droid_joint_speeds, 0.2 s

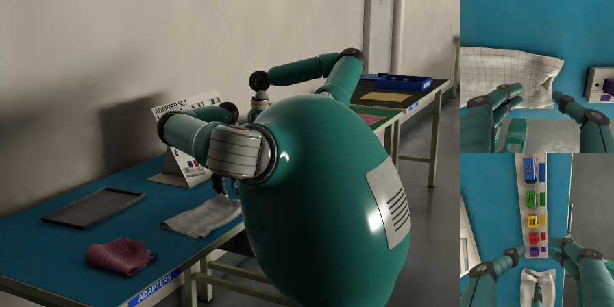R joints 81 114 -64 122 105 -77 -151, 366 -423 935, 0 0 -100, -100 -1 0, 36, tips 0 -27 145, 12 26 147, -12 26 147. L joints 115 -2 -77 66 -91 88 -2, 372 -222 864, 0 2 -100, -6 -100 -2, 46, tips 0 32 145, 12 -31 147, -12 -31 147. Torso joints 425. Base. Camera -561 1276 1481, 50 -82 -28, -85 -52 -2

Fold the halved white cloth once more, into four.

[0.00, -0.01, 0.00, 0.00, 0.00, -0.01, 0.01, 0.72, 0.000, 0.000, 0.000, 0.000, 0.000, 0.000, 0.000, 0.000, 0.000, -0.16, -0.23, -0.17, -0.31, -0.09, -0.14, -0.11, 0.63, 0.000, 0.000, 0.000, 0.000, 0.000, 0.000, 0.000, 0.000, 0.000, 0.000, 0.000, 0.000, 0.00]
